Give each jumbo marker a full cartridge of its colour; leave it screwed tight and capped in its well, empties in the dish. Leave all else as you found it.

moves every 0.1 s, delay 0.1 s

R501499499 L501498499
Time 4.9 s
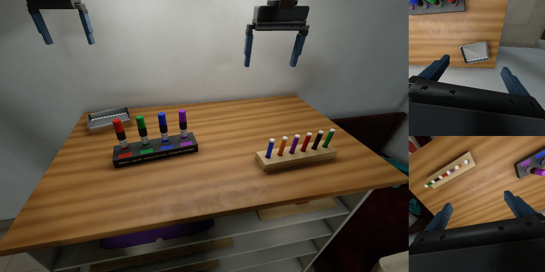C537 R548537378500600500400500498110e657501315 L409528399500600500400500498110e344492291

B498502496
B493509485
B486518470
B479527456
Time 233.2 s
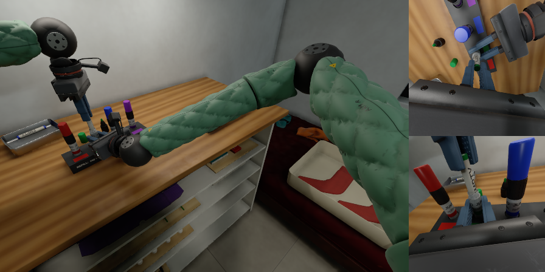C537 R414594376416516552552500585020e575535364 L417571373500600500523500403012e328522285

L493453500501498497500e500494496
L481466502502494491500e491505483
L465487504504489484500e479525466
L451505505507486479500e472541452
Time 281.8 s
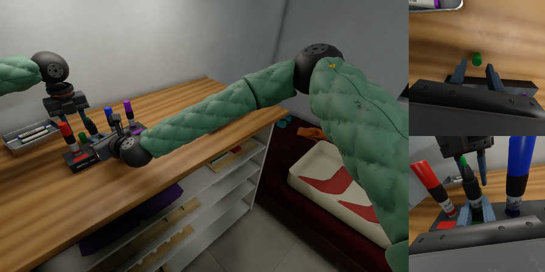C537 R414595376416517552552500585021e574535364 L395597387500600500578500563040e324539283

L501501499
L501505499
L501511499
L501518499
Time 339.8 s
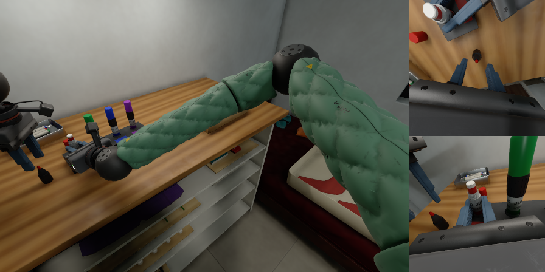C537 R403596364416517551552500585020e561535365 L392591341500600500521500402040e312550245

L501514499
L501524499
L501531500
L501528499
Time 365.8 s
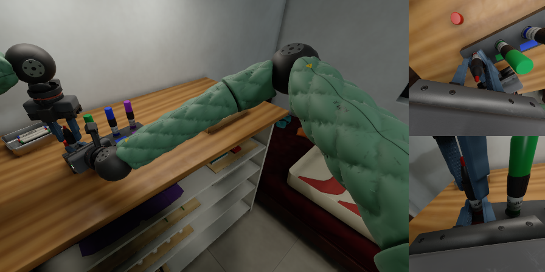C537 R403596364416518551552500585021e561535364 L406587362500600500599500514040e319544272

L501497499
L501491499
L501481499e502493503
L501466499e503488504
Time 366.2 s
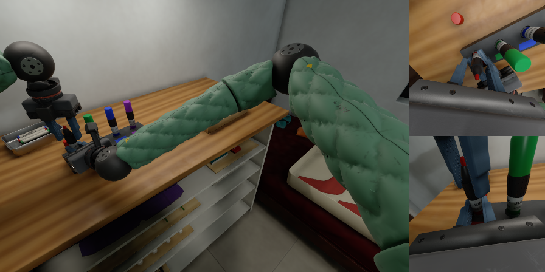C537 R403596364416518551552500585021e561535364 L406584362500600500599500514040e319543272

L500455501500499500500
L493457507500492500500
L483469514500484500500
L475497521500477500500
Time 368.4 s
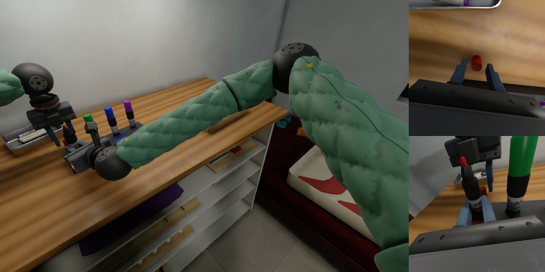C537 R403595364416518551552500585021e561534364 L388603377500600500575500566040e319548272

L501504499e502499505
L501499499
hold
hold
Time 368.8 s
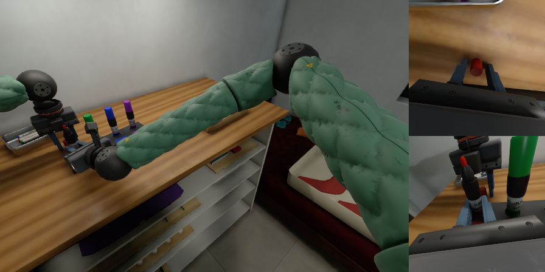C537 R403596364416518551552500585021e561535364 L388607377500600500575500566040e319548272

L501498499500500501460
hold
hold
hold
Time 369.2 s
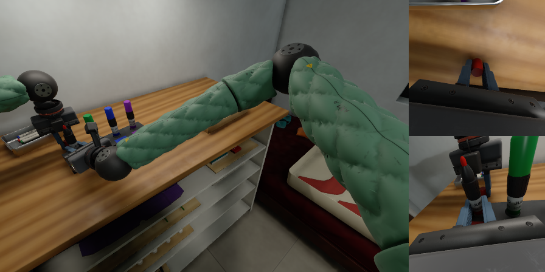C537 R403596364416518551552500585021e561535364 L388607377500600500575500566022e319548272

L501497499
L501490499
L501479499
L504464497
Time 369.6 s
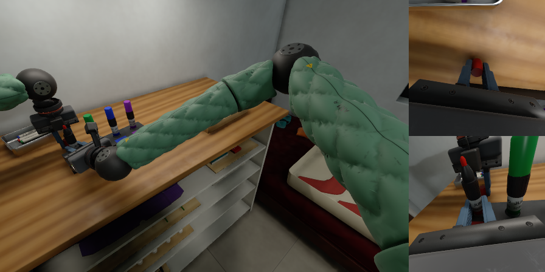C537 R403596364416518551552500585021e561535364 L388603377500600500575500566022e319547272

L508452493
L514444488e502486503
L518445485e503486505
L522444481e503485505
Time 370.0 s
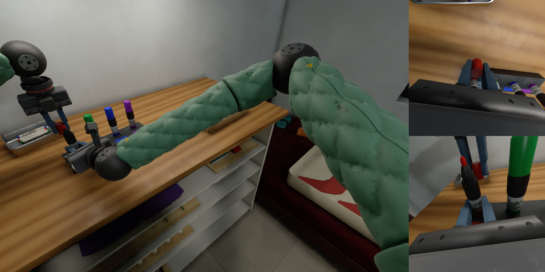C537 R403595364416518551552500585021e561535364 L393582373500600500575500566022e319542273

L525449477e504486506
L527461476e503488505
L527477476
L520499483
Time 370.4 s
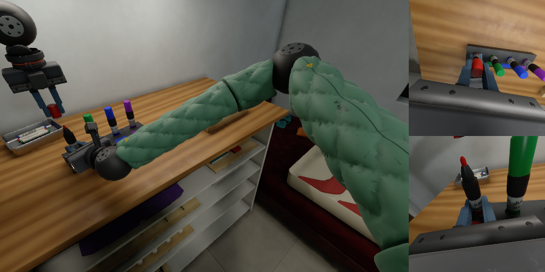C537 R403595364416518551552500585021e561535364 L404566364499600500575500566022e320536274

L510518492
L503521497
L501514499
L501505499
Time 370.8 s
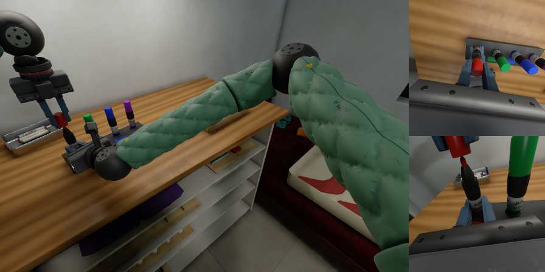C537 R403595364416518551552500585021e561535364 L406573362500600500575501566022e320539273

hold
L501498499
hold
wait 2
L501503499
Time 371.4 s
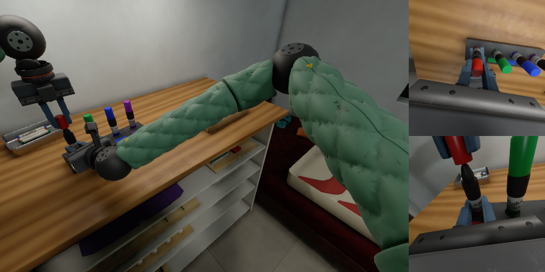C537 R403595364416518551552500585021e561535364 L406574362500600500575500566022e320539273

L501508499
L501512499
L501514499501500500500
L501512498
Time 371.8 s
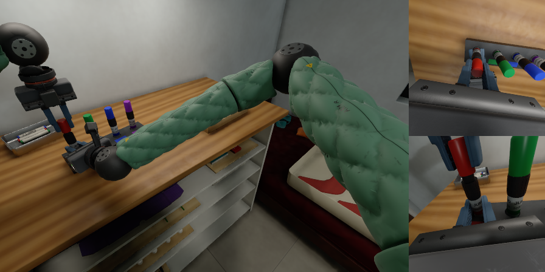C537 R403595364416518551552500585021e561535364 L406579362500600500575500566022e319541273

L501509498
L501509499
L501512499
hold
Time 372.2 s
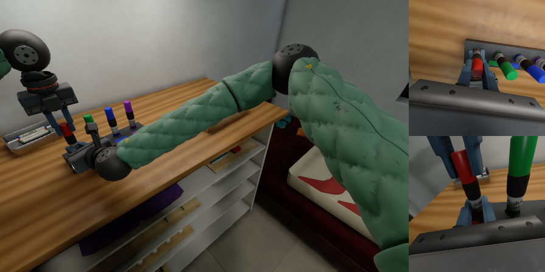C537 R402596364416517551552500585021e560535365 L406580362500600501575500566022e319542273

hold
L500507500e500499500
L501503499e501500502
R501499499 L501499499e501499502
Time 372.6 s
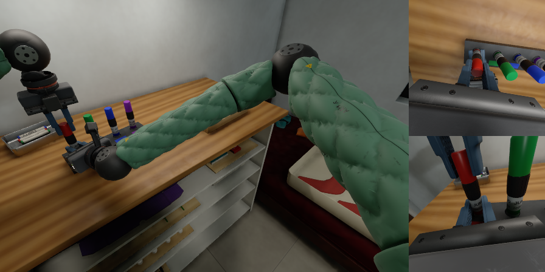C537 R402595364416518551552500585021e560535365 L406580362500600500575500566022e319541273

L501496499e501501503
Le500500501
hold
hold
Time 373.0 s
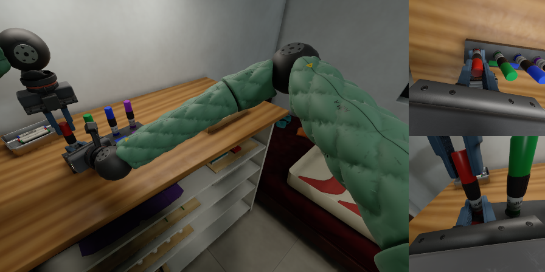C537 R403595364416518551552500585021e561534364 L406580362500600500575500566022e319540272

hold
R501500499500500500529 L501496499500500500538
hold
hold
hold
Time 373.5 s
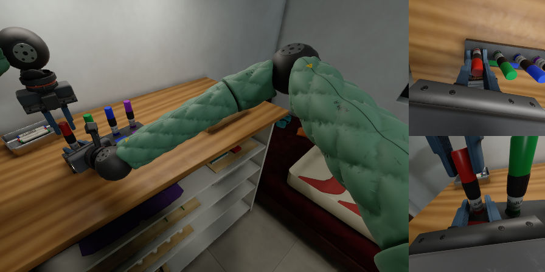C537 R403596364416517551552500585044e561535364 L406579362500600500575500566037e319540272

hold
hold
R502498498 L501498499
R507497495 L501491499
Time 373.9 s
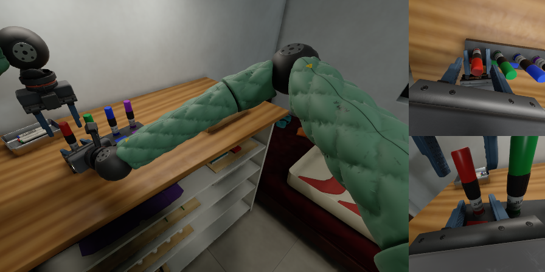C537 R403596364416518551552500585050e561535364 L406579362500600500575500566060e319540272

R514495491 L501482499
R525493485 L502469499
R533489481e523491499 L501458499
R533482480 L502452499
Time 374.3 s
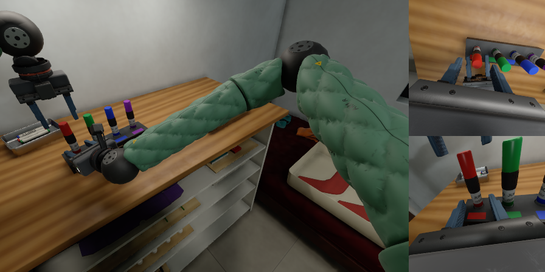C537 R410594360416518551552500585050e566534364 L406570362500600500575500566060e320538273

R529475481 L501452499
R521477486 L501464499
R513483491 L500476499
R506491496 L500488499
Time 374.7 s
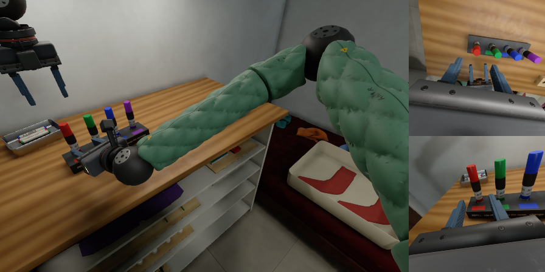C537 R421585353416518551552500585050e576525362 L406553362500600500575500566060e321533276

hold
hold
hold
L502498499
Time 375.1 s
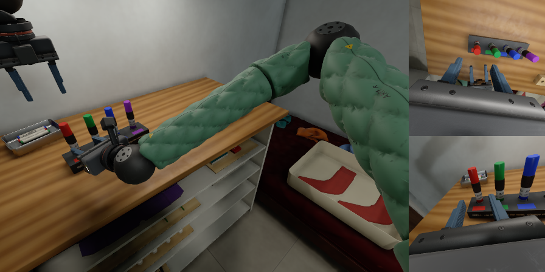C537 R421585353416518551552500585050e577524362 L406552362500600500575500566060e321533276

hold
hold
hold
hold
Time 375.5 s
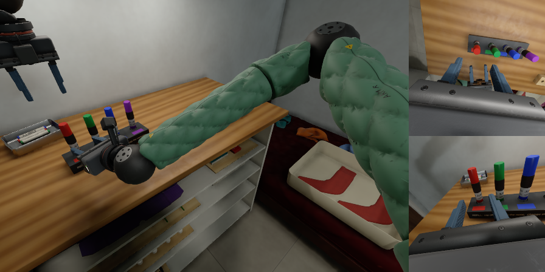C537 R421585353416518551552500585050e577524362 L406552362500600500575500566060e321533276

hold
hold
hold
hold
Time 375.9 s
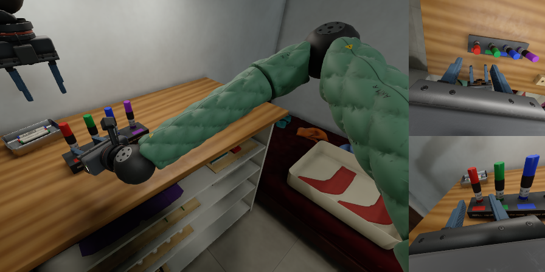C537 R421585353416518551552500585050e577524362 L406552362500600500575500566060e321533276

done
